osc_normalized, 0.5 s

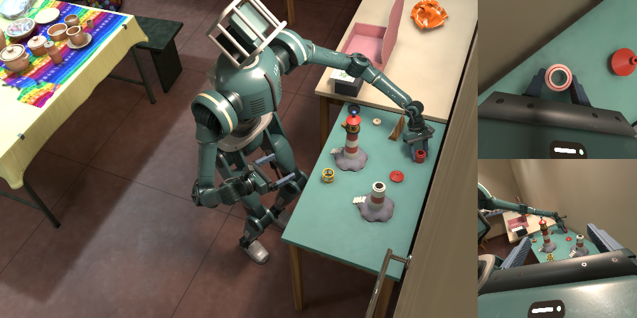R 370 -221 402, 27 96 -8, 96 -27 11, 110. L 598 393 24, 41 -26 -88, -55 -84 0, 46. Base. Camera 1083 -965 1713, -50 40 -77, 73 67 -13

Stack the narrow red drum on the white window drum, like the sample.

[0.000, 0.000, 0.000, 0.000, 0.000, 0.000, -1.00, 0.047, -0.145, 0.299, 0.000, 0.002, 0.304, 0.31, 0.000, 0.000, 0.000]
